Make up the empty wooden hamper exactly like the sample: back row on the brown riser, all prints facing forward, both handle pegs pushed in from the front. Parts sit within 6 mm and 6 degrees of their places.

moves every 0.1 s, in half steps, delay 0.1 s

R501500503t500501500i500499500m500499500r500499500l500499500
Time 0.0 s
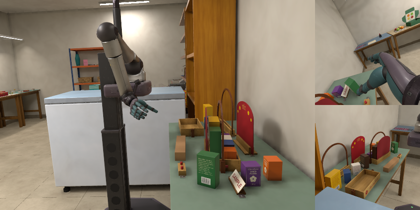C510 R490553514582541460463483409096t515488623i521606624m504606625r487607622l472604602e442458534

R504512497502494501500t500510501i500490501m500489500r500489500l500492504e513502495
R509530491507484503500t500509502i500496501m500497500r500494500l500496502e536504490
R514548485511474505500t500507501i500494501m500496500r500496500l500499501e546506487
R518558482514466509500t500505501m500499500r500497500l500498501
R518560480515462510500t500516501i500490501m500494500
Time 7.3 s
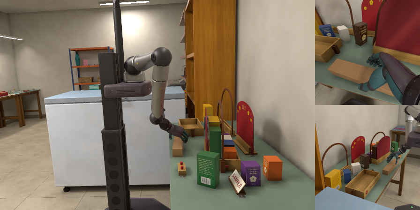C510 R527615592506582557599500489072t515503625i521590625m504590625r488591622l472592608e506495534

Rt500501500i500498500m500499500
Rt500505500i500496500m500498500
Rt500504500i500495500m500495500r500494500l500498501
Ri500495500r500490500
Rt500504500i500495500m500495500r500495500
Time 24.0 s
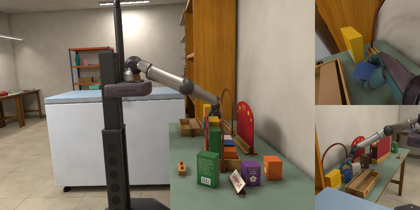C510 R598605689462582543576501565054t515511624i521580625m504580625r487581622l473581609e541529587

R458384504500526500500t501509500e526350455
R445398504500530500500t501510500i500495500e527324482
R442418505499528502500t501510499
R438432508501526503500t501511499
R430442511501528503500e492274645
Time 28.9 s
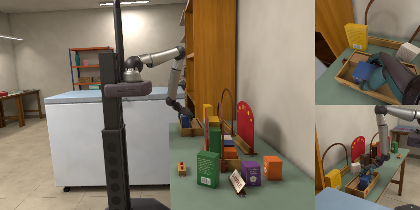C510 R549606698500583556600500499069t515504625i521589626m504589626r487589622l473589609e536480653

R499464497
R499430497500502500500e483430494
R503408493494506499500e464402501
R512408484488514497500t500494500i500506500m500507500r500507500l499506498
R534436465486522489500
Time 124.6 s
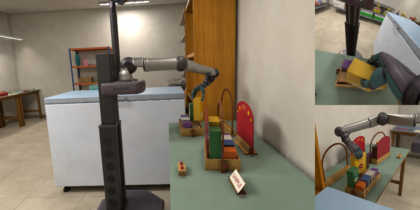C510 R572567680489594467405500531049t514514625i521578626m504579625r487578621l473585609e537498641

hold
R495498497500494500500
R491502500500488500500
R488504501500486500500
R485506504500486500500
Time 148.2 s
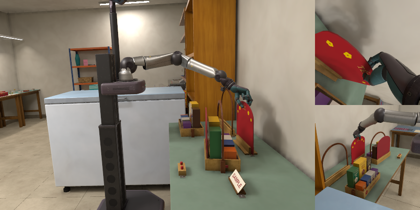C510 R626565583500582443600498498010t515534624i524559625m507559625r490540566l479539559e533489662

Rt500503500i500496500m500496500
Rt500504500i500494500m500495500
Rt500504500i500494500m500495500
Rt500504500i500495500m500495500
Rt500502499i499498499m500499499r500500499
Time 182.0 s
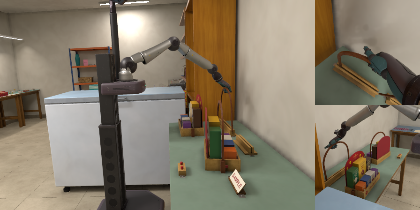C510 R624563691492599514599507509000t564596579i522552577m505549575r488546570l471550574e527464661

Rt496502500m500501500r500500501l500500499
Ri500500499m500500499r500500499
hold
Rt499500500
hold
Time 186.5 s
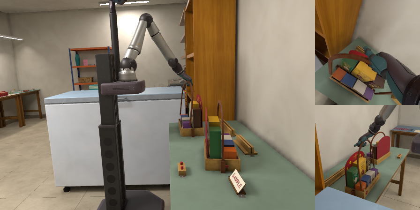C510 R552547695493599514599506510000t565596580i522551575m505549574r488546569l471550573e482422668

hold
hold
hold
hold
R501498498
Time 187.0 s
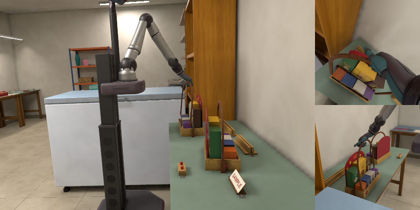C510 R552547695493599514599506510000t565596580i522551575m505549574r488546569l471550573e482422668

R503500499
R509504500501502498500
R513506500501506498500
R521510501500508500500
R527512500500510500500
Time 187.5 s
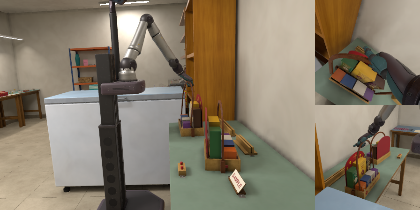C510 R554548695494599514600505508000t565596580i522551575m505549574r488546569l471550573e483423670

R529514499500512500500
R531514500501512498500
R526512501501510498500
R521508501501508498500
R513506500500506500500
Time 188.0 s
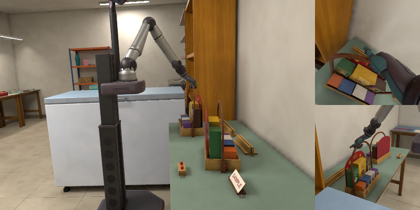C510 R561552696495599515600505500000t565596580i522551575m505549574r488546569l471550573e487427675

R507502499
hold
R499498497
hold
hold
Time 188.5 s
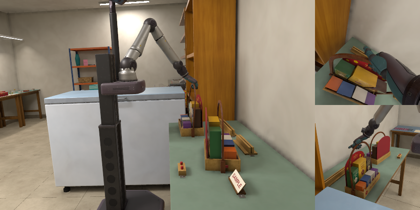C510 R563553696495599515600506498000t565596580i522551575m505549574r488546569l471550573e488428676

hold
hold
hold
hold
hold
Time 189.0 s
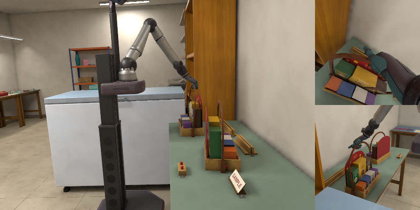C510 R563553696495599515600505498000t565596580i522551575m505549574r488546569l471550573e488428676

R497498496
hold
R495498496
R495498496
R495498496
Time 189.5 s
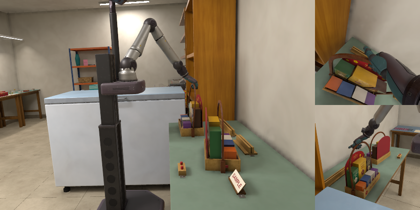C510 R563553696495599515600506498000t565596580i522551575m505549574r488546569l471550573e488428676

R495498496
R495498496500502500500
hold
hold
hold
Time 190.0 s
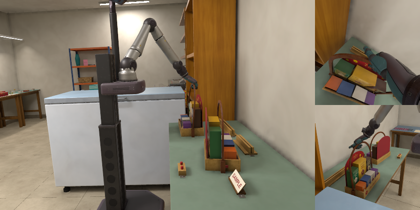C510 R562553695495599515600506497000t565596580i522551575m505549574r488546569l471550573e488428676

hold
R498502499
R498508499
R498512499
R496512498
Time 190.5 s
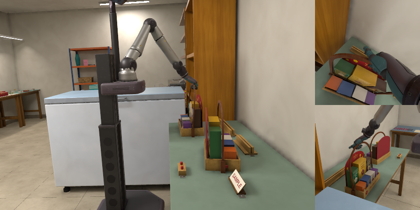C510 R562554695495599515600506497000t565596580i522551575m505549574r488546569l471550573e488429677

R496508498
hold
hold
hold
R480504499
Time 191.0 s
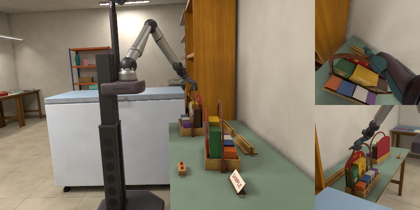C510 R562555695495599515600506497000t565596580i522551575m505549574r488546569l471550573e489430678

R464510501
R457518502
R464524501
R479528499
R488530497
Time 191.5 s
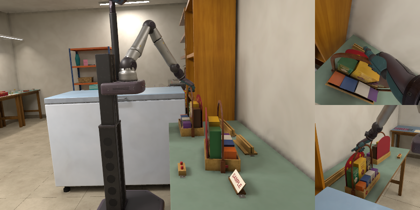C510 R556559696495599515600506497000t565596580i522551575m505549574r488546569l471550573e486431683

R495528497
R496524498
R498518499
R498512499
hold
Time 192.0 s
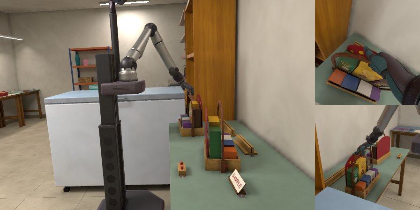C510 R555565696495599515600506497000t565596580i522551575m505549574r488546569l471550573e489435686

hold
hold
Ri500501503m500501503r500500503l500501502
Ri500504511m500508519r500506518l500505509
Ri500519524m500525532r499522532l499511514
Ri501522523m500532530r499528530l498513513
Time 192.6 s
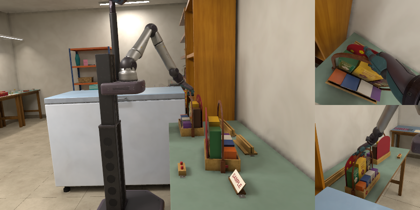C510 R555566696495599515600506497000t565596580i522553583m505553587r489548581l471553579e489436687

Ri501522516
Ri501514507m500513505r500511505l499508504
Rm500505501r500507502l499505503
hold
hold
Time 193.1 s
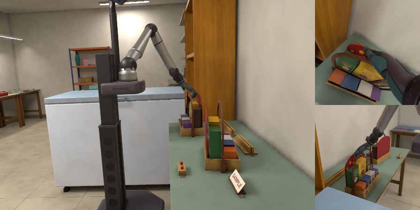C510 R555566696495599515600506497000t565596580i523580605m505584611r487577605l468568591e489436687

Rt499500500
hold
hold
R505466498
R512430497
R520396494500502496500
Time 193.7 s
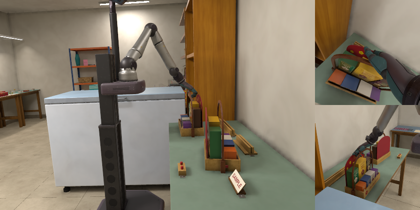C510 R556561696495599515600506497000t564596580i523580605m505584611r487578606l468568591e487432683

R519388483500502491500t501500500
R509404453497506483500
R495432427496508480500
R490464438496506485500
R494484466500504491500
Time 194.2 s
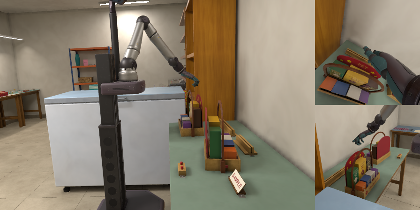C510 R558542686506599513600495493000t565596580i523580605m505584611r487579606l468568591e474423677

hold
R499500497
hold
hold
Rt507491506i499503506m500496499r500499500
Rt511463524i496511516m499482493r500489496l501496499
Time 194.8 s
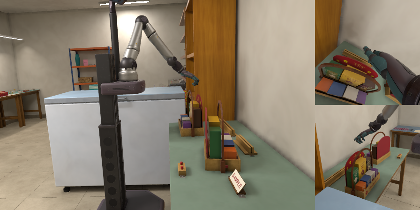C510 R558542685508599513599493492000t565596580i523580605m505584611r487579606l468568591e474423677

Rt495432540i494519518m500468483r501473484l503485493
Rt458412537i494520510m501468472r502466473l508475482
Rt447428521i495511502m502478473r503476469l509476476
Rt457461506i498505500r502489479l509487477
Rt480480497m500497492
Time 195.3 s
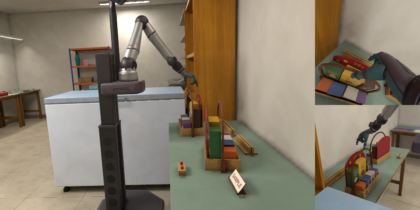C510 R558542685508599513599493492060t531500626i516605624m506545580r489542575l476541570e474423677

Rm500499496r500499495l502500494
Rt494495498r500499496l501500497
hold
Rt497500500e496504509
hold
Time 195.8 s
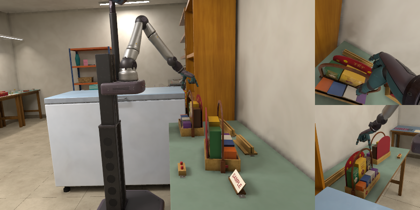C510 R558542685508599513599493492072t515488623i516606624m506544574r490540566l479539559e473423678

Re491506518
hold
R494500488499500497500t500506502i499488502e486512529
R487500449496506489500t500511502i499483502e470526557
R476502411493510479500t500511501i500484501e459548589
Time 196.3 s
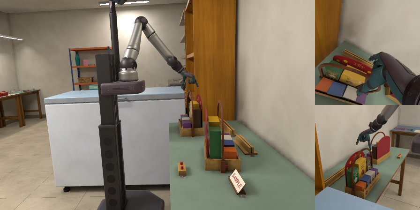C510 R558542684509599513599492492065t515491624i515599625m506544574r490540566l479539559e471425683

R470500383490514471500t500511500i500489500
R470498377485518466500t500509499i500489500
R471496375482520465500t500510500i500489500
R472498378478522467500t500511500i500489500e502618603
R474498379476522471500t500511500i500488500e514624591
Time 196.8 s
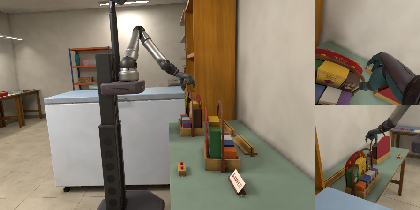C510 R553542658532595500593469482038t515508625i515578626m506544574r490540566l479539559e466444706

R476500380473524478500t500510500i500494500e523618571
R476500380470526492500t500509500i500494500e531590542
R476500380471528506500t500510500i500496500e541558517
R478500380473528516500t500501499i500495499e549532499
R481500382473526520500t500505499i501491498m500500498r500500498l500500498e559518488
